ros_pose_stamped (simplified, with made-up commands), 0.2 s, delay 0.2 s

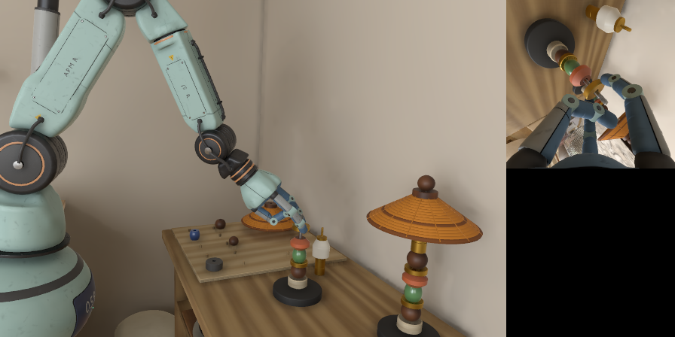R 512 -12 984, 69 -15 -70, 68 -18 71, 40, tips 0 28 102, 26 12 152, -25 12 152. Base. Camera 256 -797 1265, 19 96 -19, 98 -19 3
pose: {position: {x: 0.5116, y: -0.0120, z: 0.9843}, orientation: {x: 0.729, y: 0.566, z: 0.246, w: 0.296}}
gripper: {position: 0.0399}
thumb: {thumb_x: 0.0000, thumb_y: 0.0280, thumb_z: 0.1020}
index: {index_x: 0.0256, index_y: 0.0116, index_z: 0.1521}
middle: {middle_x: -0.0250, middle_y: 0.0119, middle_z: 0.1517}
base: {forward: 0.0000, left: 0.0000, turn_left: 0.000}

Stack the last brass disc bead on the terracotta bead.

pose: {position: {x: 0.5108, y: -0.0118, z: 0.9659}, orientation: {x: 0.729, y: 0.565, z: 0.247, w: 0.297}}
gripper: {position: 0.0245}
thumb: {thumb_x: 0.0000, thumb_y: 0.0279, thumb_z: 0.1021}
index: {index_x: 0.0176, index_y: 0.0112, index_z: 0.1505}
middle: {middle_x: -0.0181, middle_y: 0.0118, middle_z: 0.1504}
base: {forward: 0.0000, left: -0.0002, turn_left: 0.000}
